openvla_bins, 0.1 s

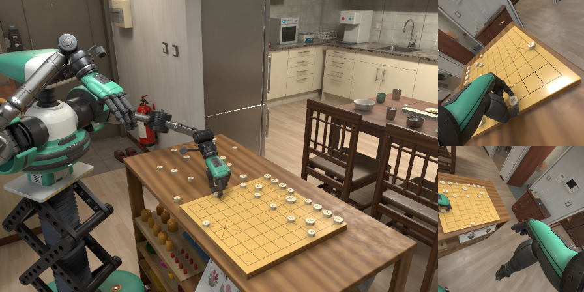R -282 -67 979, 2 92 40, 93 13 -34, 96, tips 15 -12 123, 21 106 124, 4 106 125, -13 107 122, -28 104 102. L -10 178 1370, 2 92 39, -56 -32 77, 16, tips 14 -25 124, 15 -68 125, 7 -45 63, -10 -42 56, -22 -41 51. Base. Camera 751, -2 -92 -40

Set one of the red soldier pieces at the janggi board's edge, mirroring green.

128 128 128 128 128 128 255 128 128 128 128 128 128 128 128 128 128 128 128 128 128 128 127 120 131 128 128 128 75 128 127 128 128 128 128 127 129 130 128 127 131 129 129 131 128 128 128
